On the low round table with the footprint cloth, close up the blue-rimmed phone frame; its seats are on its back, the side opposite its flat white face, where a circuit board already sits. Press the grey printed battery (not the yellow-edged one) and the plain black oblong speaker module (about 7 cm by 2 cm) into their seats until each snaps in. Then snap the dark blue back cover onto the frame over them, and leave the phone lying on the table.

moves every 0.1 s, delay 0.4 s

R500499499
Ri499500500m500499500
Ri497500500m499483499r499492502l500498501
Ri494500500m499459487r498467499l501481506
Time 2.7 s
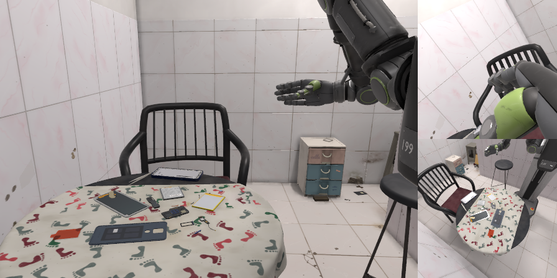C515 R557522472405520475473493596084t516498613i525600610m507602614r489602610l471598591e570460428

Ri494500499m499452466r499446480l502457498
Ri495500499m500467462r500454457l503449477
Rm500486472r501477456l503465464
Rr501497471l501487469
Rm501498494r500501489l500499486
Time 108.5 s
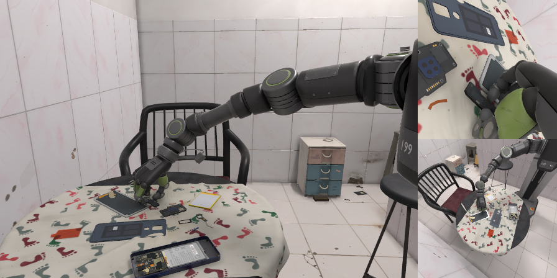C515 R457594442490599512425500434007t519535598i521567597m506550571r488546564l474544558e546518435

hold
Rt500503500
Rt500504500
Rt500500499i500499499
Rt500501498i500496499m500500499r500500499l500500499
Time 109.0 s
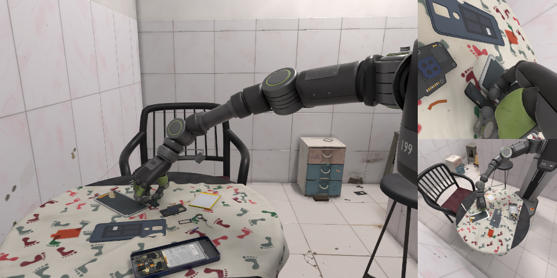C515 R457594442490599512425500434005t519538598i521567597m506550571r488546564l474544558e546517435

Rt501502497i501495498m500499497r500500497l501500498
hold
Rt501504498m500500497l501500498
Ri500498500m500500497r500500498l500500498
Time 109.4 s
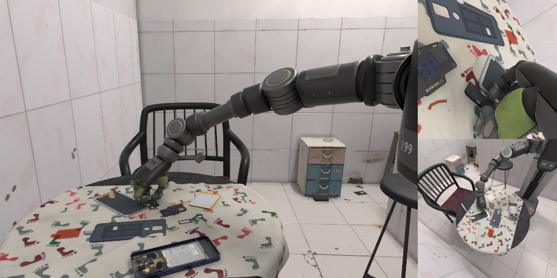C515 R457594442489599512425500434004t519539598i521567597m506550571r488546564l474544558e546517435

R501498500t500503499i500498500r500500498l500500498
R501495500t500503499i500498500m500500497r500500498l500500498
R501493500t500503499i500498499r500500498l500500498
R502490500t500503499i500498499m500500497r500500498l500500498
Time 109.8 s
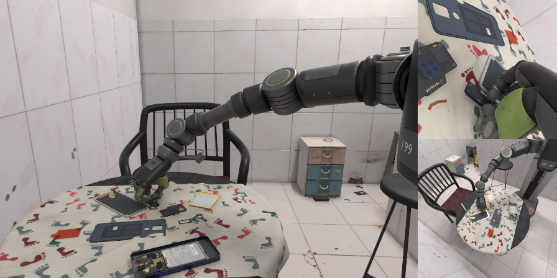C515 R457594442490599512425500434000t519541596i522563596m506550567r488546561l475544556e546517435

R502488501i501498499r500500498l500500498
R503486502t499501502i500497500m500500507r500500505l500500505
R503488501t499501502i500497500
Ri500497500
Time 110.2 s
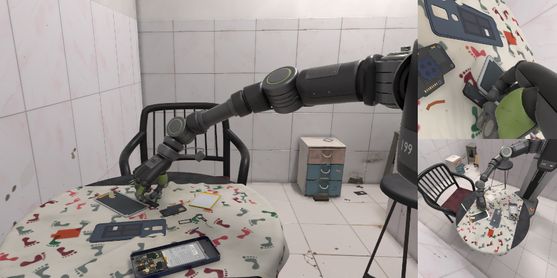C515 R457592442489599512425500434000t519544595i522561595m506550564r488546559l475544553e546516436

R501497499t500500501i500499500m500501502
Rt501502499i501497499m500501498r500500498l500500499
Rt500501499i500499499m500500498l500500498
R500500499t500496500i500502500m500500499r500500499l500500499
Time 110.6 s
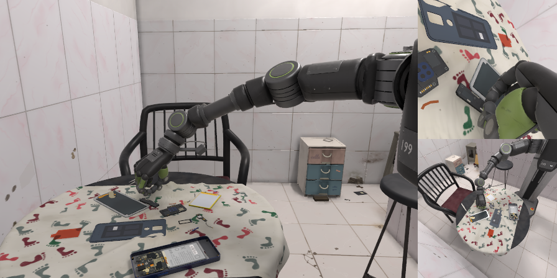C515 R458588443489599512425500434000t519545596i522559596m506549570r488546563l475544558e548513438

R500501498t499490501i498509501m500500501r500500501
R500502497500499500500t500486501i498511502m500500502r500500502l500500501
R500501497
R500501498i499505501
R499501498500499500500
